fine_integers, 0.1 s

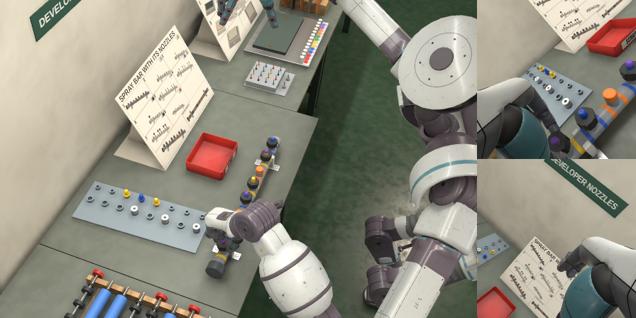R 682 -194 501, 0 0 -100, 100 0 0, 119, tips 21 -14 152, 30 130 154, 6 130 155. L 689 278 98, 0 0 -100, -86 52 0, 15, tips 20 -32 153, 23 -81 155, 9 -55 81. Base. Camera 605 1161 1398, 4 -68 -73, -99 -10 4
68168,-19436,50088,-22213,-22201,15,11900,2129,-1359,15191,2995,12959,15360,574,13026,15451,68912,27816,9755,-15437,27360,-1,1527,2034,-3204,15269,2321,-8060,15452,886,-5483,8085,0,0,0

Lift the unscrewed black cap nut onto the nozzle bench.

68168,-19452,50097,-22216,-22203,13,11900,2125,-1353,15192,2996,12954,15362,572,13022,15453,68881,27722,9755,-19604,24485,-114,27,2357,-4499,14968,2525,-6668,15058,884,-5582,7910,-19,-11,0
